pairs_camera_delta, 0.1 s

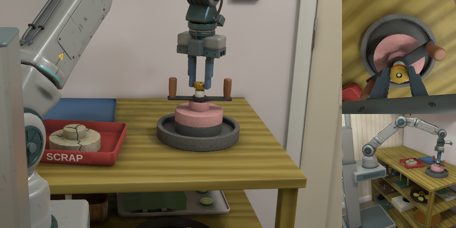R 72 -77 1410, -2 94 33, 89 17 -42, 30. Base. Camera 519, 2 -95 -32

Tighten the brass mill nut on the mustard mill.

position x=-1 y=+3 z=+0 rotation rx=-0.1 ry=+0.8 rz=+0.8 grip=+30 | base forward=+0 left=+0 turn_left=+0.0
